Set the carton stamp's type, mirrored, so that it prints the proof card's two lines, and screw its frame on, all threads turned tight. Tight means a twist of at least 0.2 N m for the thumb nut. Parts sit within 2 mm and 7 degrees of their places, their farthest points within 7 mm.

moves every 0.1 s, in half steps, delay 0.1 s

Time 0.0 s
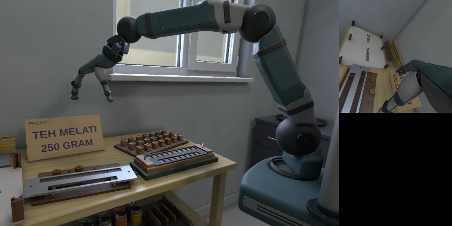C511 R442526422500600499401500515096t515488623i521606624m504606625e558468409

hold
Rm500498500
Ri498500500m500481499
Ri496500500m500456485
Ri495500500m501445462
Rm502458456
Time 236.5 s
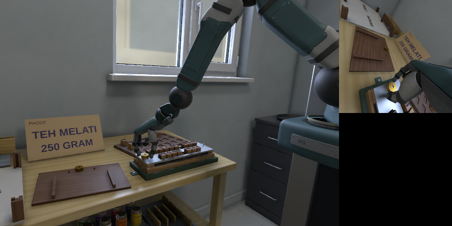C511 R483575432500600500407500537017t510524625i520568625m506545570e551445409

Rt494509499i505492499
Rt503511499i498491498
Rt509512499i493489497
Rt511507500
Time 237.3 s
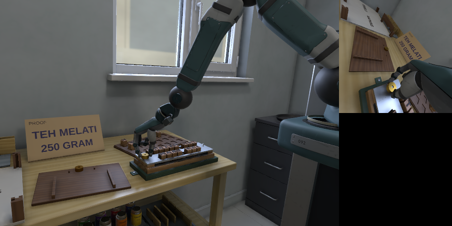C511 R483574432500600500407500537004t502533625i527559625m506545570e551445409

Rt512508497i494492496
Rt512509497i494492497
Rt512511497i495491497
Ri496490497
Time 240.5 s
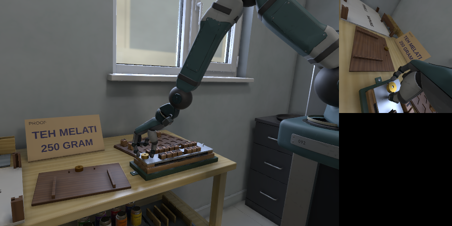C511 R483575432500600500407500537014t503526625i526566625m506545570e551445409

Rt505511499i497490498
Rt509512499i493488497
Rt510507500i494492498
Rt510507500
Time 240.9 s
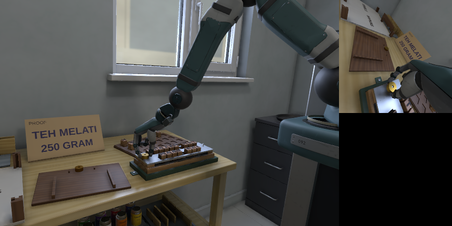C511 R483575432500600500407500537002t500534624i529557625m506545570e551445409

Rt511507499i495493497
Rt511508498i494493496
Rt512508497i494493496
Rt512509497i494492496
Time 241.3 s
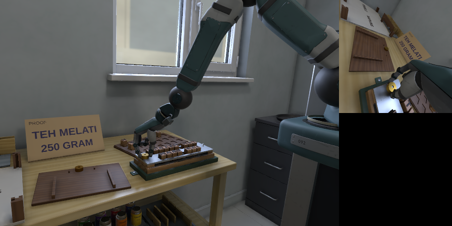C511 R483575432500600500407500537006t504531625i526560625m506545570e551445409

Rt511510497i494491497
Rt511511497i495490497
Ri496490497
Rt504500500i497501500
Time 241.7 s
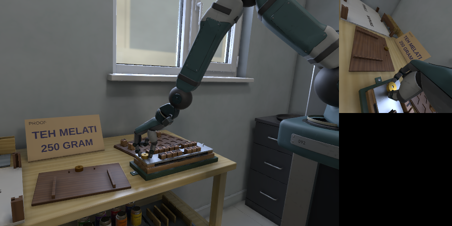C511 R483575432500600500407500537011t511528625i518563625m506545570e551445409

Rt502497500i499504500
Rt501496500i500505500
Rt497497499i504503499
Rt490500500i509500500
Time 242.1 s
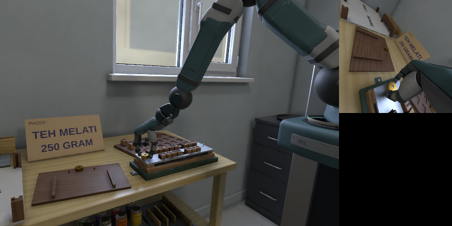C511 R483575432500600500407500537016t515525625i515568625m506545570e551445409

Rt485505500i513496500
Rt486508500i513493500
Rt493509499i507492499
Rt502510499i499490498
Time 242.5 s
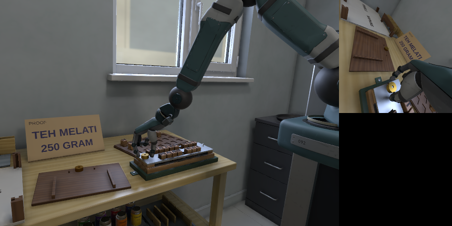C511 R483575432500600500407500537010t499529625i530563625m506545570e551445409

Rt509512499i494488498
Rt509511499i493489497
Rt511507500i495493498
Ri495493497
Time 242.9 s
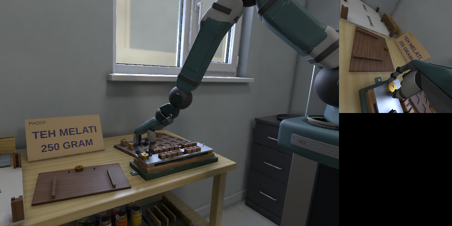C511 R483575432500600500407500537001t500534624i529557625m506545570e551445409

Rt512507499i495493497
Rt512507498i494493497
Rt512508497i493492496
Rt512509497i493492496
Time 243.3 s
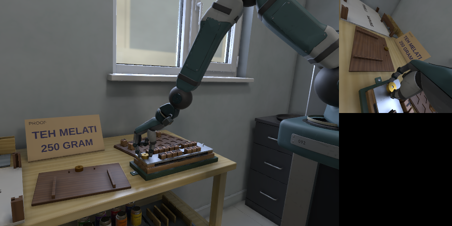C511 R483575432500600500407500537006t504531625i525560625m506545570e551445409

Rt512511497i495491496
Ri496490497
hold
Rt502498499i498503500
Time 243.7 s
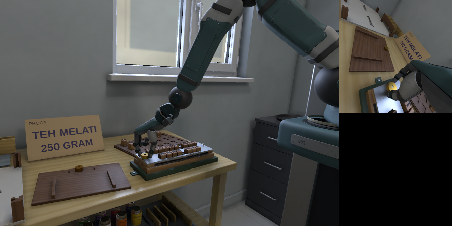C511 R483575432500600500407500537011t512528625i517563625m506545570e551445409

Rt501495499i500505500
Rt499496500i502505500
Rt494498500i507502500
Rt487503500i512497500
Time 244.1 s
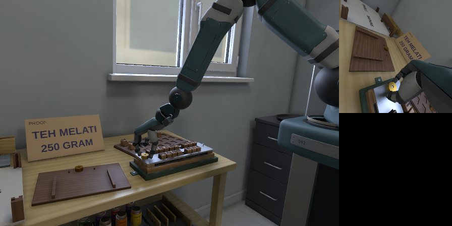C511 R483575432500600500407500537018t514524624i516568625m506545570e551445409

Rt485507500i514493500
Rt490508500i510492500
Rt498509500i502491499
Rt506511499i495489497
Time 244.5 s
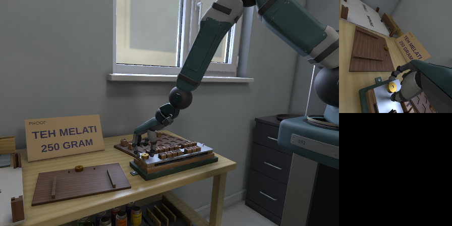C511 R483575432500600500407500537010t499529625i531563625m506545570e551445409

Rt510512499i493488497
Rt511507500i495492498
Ri495493497
Rt511507499i494493497
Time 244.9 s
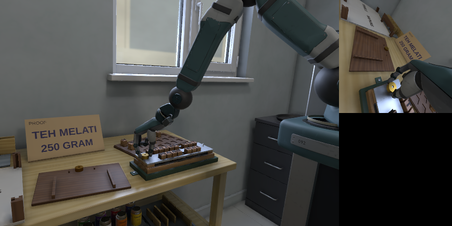C511 R483575432500600500407500537002t501534625i529557625m506545570e551445409

Rt511508498i494493496
Rt512508497i494493496
Rt512509497i494492496
Rt512510497i494491497
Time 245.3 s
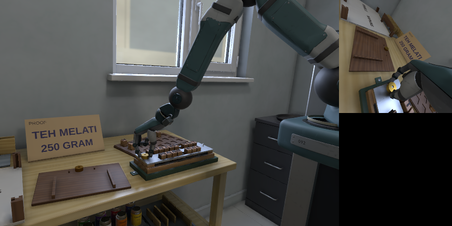C511 R483575432500600500407500537007t505530625i524561625m506545570e551445409

Ri495490497
Rt509512497
Rt503499500i497501500
Rt502496500i499504500
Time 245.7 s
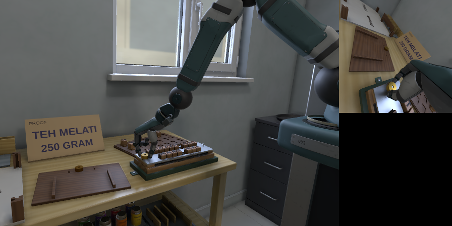C511 R483575432500600500407500537011t513528625i516564625m506545570e551445409

Rt501496500i500505500
Rt496498499i504503499
Rt489501500i510499500
Rt485505500i514495500
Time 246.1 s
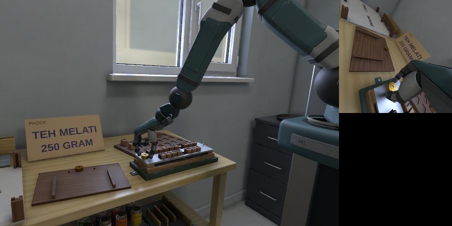C511 R483575432500600500407500537017t514524625i516568625m506545570e551445409

Rt487508500i513493500
Rt495509499i506492499
Rt504511499i498490498
Rt509512499i493488497
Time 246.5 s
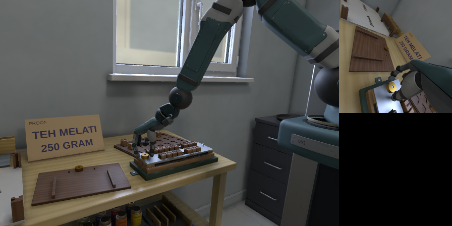C511 R483575432500600500407500537007t498531625i532561625m506545570e551445409

Rt511508500
Rt510507500
Rt511507499i495493497
Rt511507498i494493497
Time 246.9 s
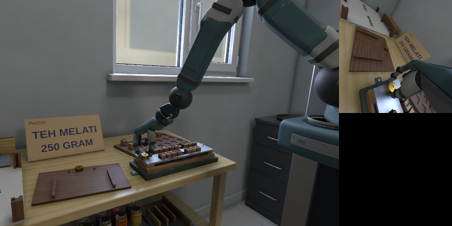C511 R483575432500600500407500537003t502533625i529558625m506545570e551445409

Rt511508498i493493497
Rt512509497i493493496
Rt512510497i494492497
Rt511511497i495491497
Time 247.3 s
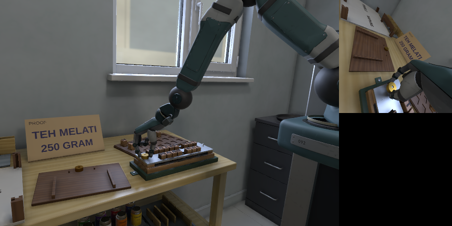C511 R483575432500600500407500537009t508529625i522562625m506545570e551445409

Rt509512497i496490497
Rt504500500i496501500
Rt502497500i498503500
Rt501496499i499505500
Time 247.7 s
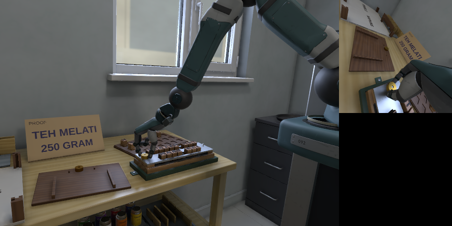C511 R483575432500600500407500537012t514527625i516564625m506545570e551445409

Rt498497499i502504499
Rt492499500i508501500
Rt486504500i513496500
Rt486508500i514493500
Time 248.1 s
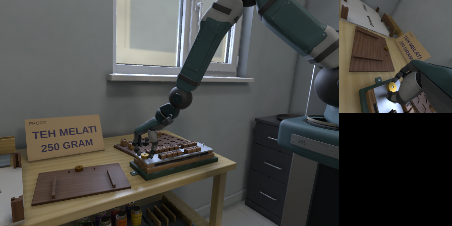C511 R483575432500600500407500537018t512524624i518568625m506545570e551445409

Rt491509500i508492500
Rt500510500i501491499
Rt508511499i495489497
Rt510512498i493488496
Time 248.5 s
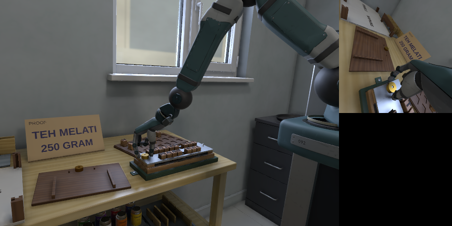C511 R483575432500600500407500537005t498532625i531560625m506545570e551445409

R500500500t510507499i494492497
Rt510506499
R500500500t511507499i495493497
Rt512507498i494493497
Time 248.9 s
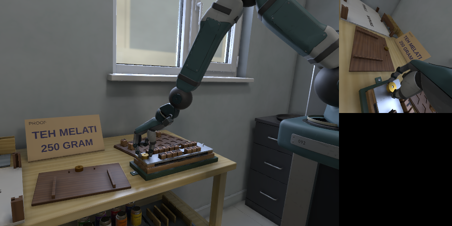C511 R483575432500600500407500537003t501533624i527558625m506545570e551445409

Rt512508498i493493497
Rt513509497i494492496
Rt512510497i494491496
Rt511512497
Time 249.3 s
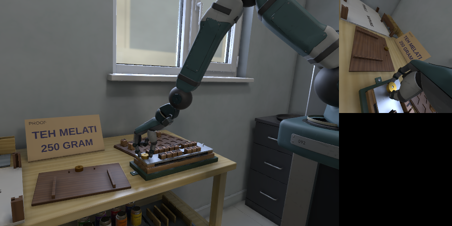C511 R483575432500600500407500537010t508529624i520563625m506545570e551445409

Ri497489497
Rt503499500i498502500
Rt501496499i499505500
Rt500496500i501505500
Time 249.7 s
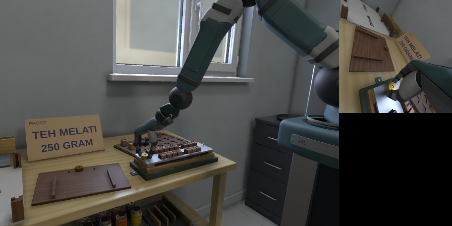C511 R483575432500600500407500537013t514527625i515565625m506545570e551445409

Rt495498500i506502500
Rt488502500i511498500
Rt485506500i514494500
Rt489508500i511492500
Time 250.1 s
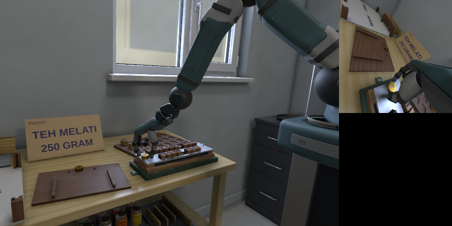C511 R483575432500600500407500537016t506525625i524567625m506545570e551445409

Rt497509500i504492500
Rt505511499i497490498
Rt509512499i493488497
Rt510507499i494491497
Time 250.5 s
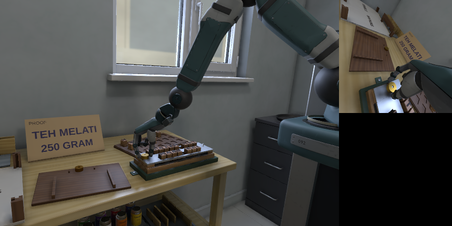C511 R483575432500600500407500537003t500533625i530558625m506545570e551445409

Rt510507499i495492497
Rt510507499i495493497
Rt511507499i494493497
Rt512508498i494493496
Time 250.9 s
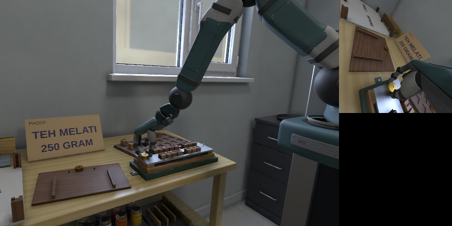C511 R483575432500600500407500537005t502532625i527559625m506545570e551445409

Rt512509497i493492496
Rt513510497i494491496
Ri495490497
Rt509512497i497489497
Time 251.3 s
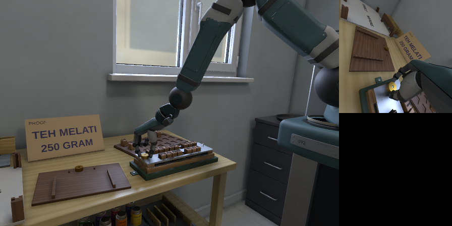C511 R483575432500600500407500537010t509529625i520563625m506545570e551445409

Rt503500500i497501500
Rt502497500i499504500
Rt501496499i500505499
Rt497497499i503503499
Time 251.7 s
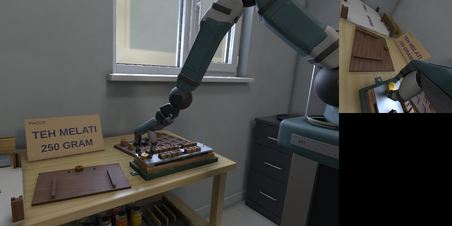C511 R483575432500600500407500537014t514526625i515566625m506545570e551445409

Rt491500500i509500500
Rt486504500i514495500
Rt486508500i513493500
Rt493509500i507492500
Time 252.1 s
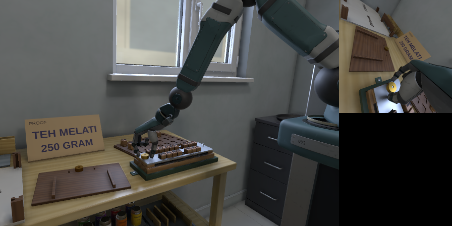C511 R483575432500600500407500537016t506525625i524567625m506545570e551445409

Rt502510500i499491499
Rt509512499i494488497
Rt509511499i493489497
Rt510507500i495492498
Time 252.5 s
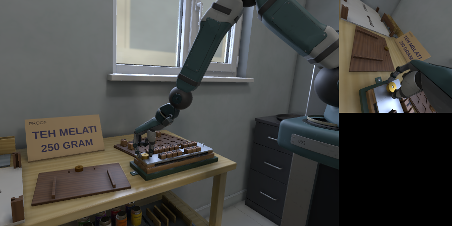C511 R483575432500600500407500537002t501534625i529558625m506545570e551445409

Rt510506499i495493497
Rt511507499i494493497
Rt512507498i494493497
Rt512508497i493492496
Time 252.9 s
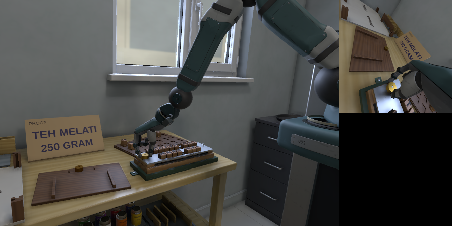C511 R483575432500600500407500537006t503532625i526560625m506545570e551445409

Rt513509497i494492496
Ri494491496
Rt511512497i496490497
hold
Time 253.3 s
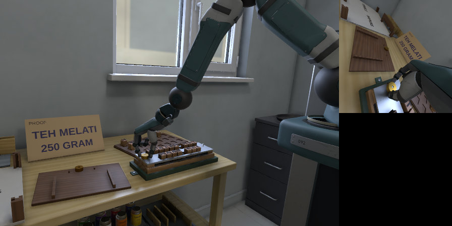C511 R483575432500600500407500537011t510528625i519563625m506545570e551445409

Rt504498500i498503500
Rt503495500i499505500
Rt501496500i501504500
Rt494499500i507502500
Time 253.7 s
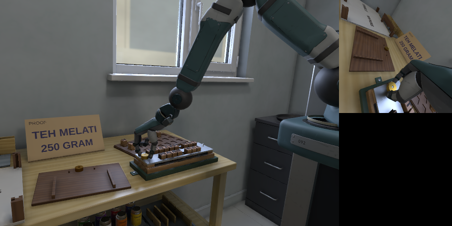C511 R483575432500600500407500537015t514525625i515566625m506545570e551445409

Rt487503500i512497500
Rt485507500i514493500
Rt490508499i510492499
Rt498510499i502491499
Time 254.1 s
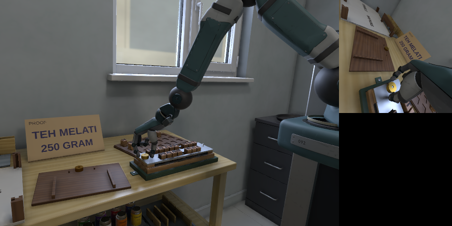C511 R483575432500600500407500537012t500527625i529564625m506545570e551445409

Rt506511499i495489498
Rt509512499i493488497
Rt510507500i495492498
Rt510506499i495493497
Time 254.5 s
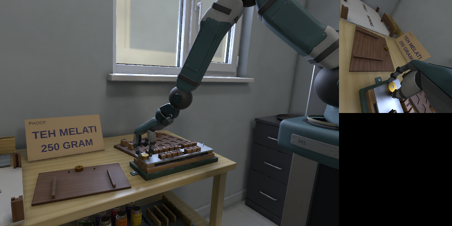C511 R483575432500600500407500537002t501534624i529557625m506545570e551445409

Rt511506499i495493497
Rt511507498i494493496
Rt512508498i494493496
Rt512508497i493493496
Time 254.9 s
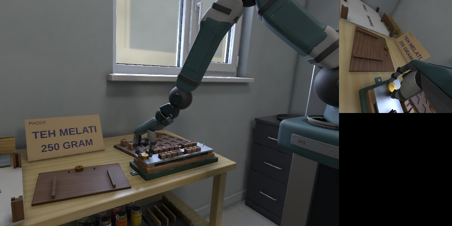C511 R483575432500600500407500537005t503532624i526559625m506545570e551445409

Rt513509498i494492497
Rt512510497i495491497
Rt511512497i497490497
R501500502t506499500i497502500
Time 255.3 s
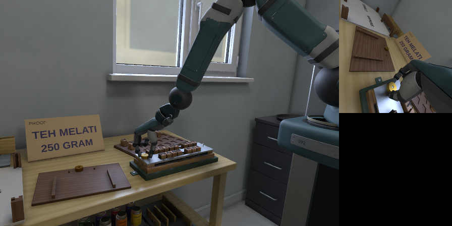C511 R483575432500600500407500537010t509528624i518563625m506545570e551445409

Rt505496500i498505500
Rt503495500i499505500
Rt497497500i504503500
Rt490501500i510499500
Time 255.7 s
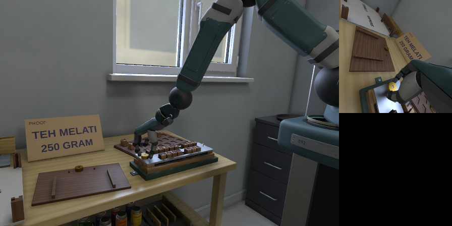C511 R483575432500600500407500537016t514525624i515567625m506545570e551445409

Rt486506500i514495500
Rt487508500i512493500
Rt494509500i505492500
R500500500500500500500t503511499i498490498
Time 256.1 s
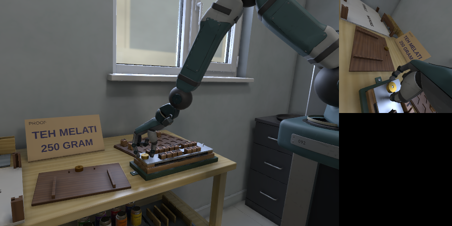C511 R483575432500600500407500537011t500528625i530564625m506545570e551445409

Rt509512499i493488497
Rt511508499
hold
Rt510506499i495493497
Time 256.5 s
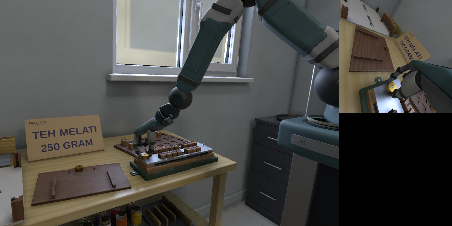C511 R483575432500600500407500537002t501534624i528558625m506545570e551445409

Rt511507499i495493497
Rt512507498i494493496
Rt514507498i494493496
Rt514508498i493493497
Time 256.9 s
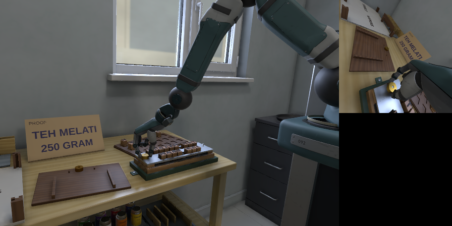C511 R483575432500600500407500537004t502532624i525559625m506545570e551445409

Rt514509498i494492497
Rt514510497
Rt510511498
Rt509506499i499495498
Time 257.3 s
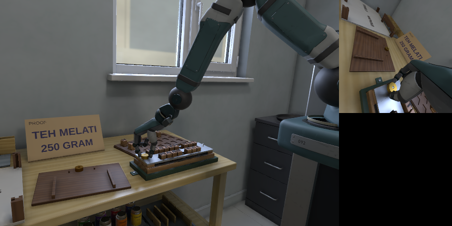C511 R483575432500600500407500537010t506529624i518563625m506545570e551445409

Rt508498500i498503500
Rt508495500i498506500
hold
hold
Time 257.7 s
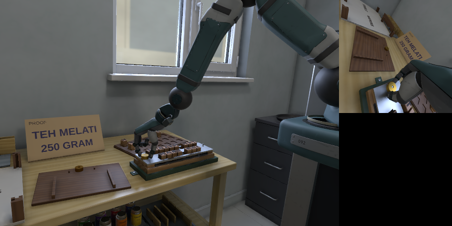C511 R483575432500600500407500537015t513526624i516566625m506545570e551445409

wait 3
Rm500500502
Rt500501500i500501500
Rm500500502
R502500499m500500502
hold
R501498497m500500502
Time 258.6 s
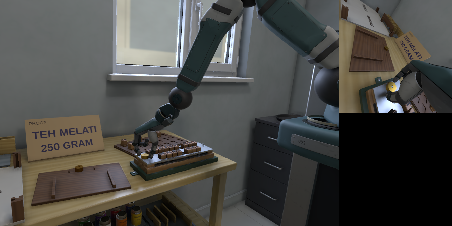C511 R483575432500600500407500537018t515524624i515570625m507544572e551445409

hold
Rm500499501
hold
Ri500499500
Rt500503500i500496500
hold
